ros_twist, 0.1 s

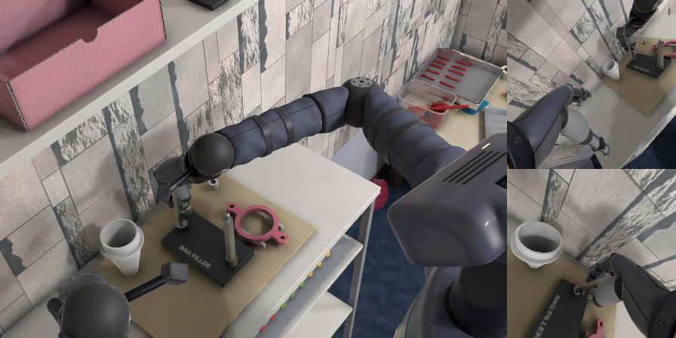R 594 -236 111, 0 0 -100, 94 -33 0, 10, tips 16 33 125, 21 58 126, 4 59 125, -12 53 122, -28 55 109. L 507 111 271, 0 0 -100, -82 58 0, 96, tips 15 12 123, 21 -106 124, 4 -106 125, -13 -107 122, -28 -104 102. Camera 139 416 1032, 27 -63 -73, -93 -37 -3

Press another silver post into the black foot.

right_twist: {linear: {x: -0.010, y: 0.003, z: 0.015}, angular: {x: 0.00, y: 0.00, z: 0.00}}
right_gripper: {position: 0.000}
right_thumb: {thumb_x: 0.000, thumb_y: 0.000, thumb_z: 0.000}
right_index: {index_x: 0.000, index_y: 0.000, index_z: 0.000}
right_middle: {middle_x: 0.000, middle_y: 0.000, middle_z: 0.000}
right_ring: {ring_x: 0.000, ring_y: 0.000, ring_z: 0.000}
right_little: {little_x: 0.000, little_y: 0.000, little_z: 0.000}
left_twist: {linear: {x: 0.000, y: 0.000, z: 0.000}, angular: {x: 0.00, y: 0.00, z: 0.00}}
left_gripper: {position: 0.096}
left_thumb: {thumb_x: 0.000, thumb_y: 0.000, thumb_z: 0.000}
left_index: {index_x: 0.000, index_y: 0.000, index_z: 0.000}
left_middle: {middle_x: 0.000, middle_y: 0.000, middle_z: 0.000}
left_ring: {ring_x: 0.000, ring_y: 0.000, ring_z: 0.000}
left_little: {little_x: 0.000, little_y: 0.000, little_z: 0.000}
